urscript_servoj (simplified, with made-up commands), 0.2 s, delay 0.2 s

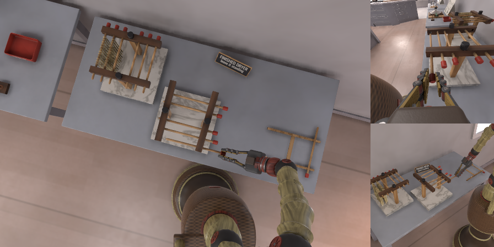R joints 38 3 28 123 -126 -65 27, 392 -22 245, 21 75 -62, 96 -27 -1, 18. Torso joints 226. Base. Camera 447 162 1412, 7 0 -100, -1 -100 0
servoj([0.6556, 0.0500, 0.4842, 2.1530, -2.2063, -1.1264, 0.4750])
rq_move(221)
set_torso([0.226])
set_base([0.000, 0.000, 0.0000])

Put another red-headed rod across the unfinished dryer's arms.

servoj([0.6346, 0.0417, 0.4885, 2.1633, -2.1809, -1.1187, 0.4716])
rq_move(238)
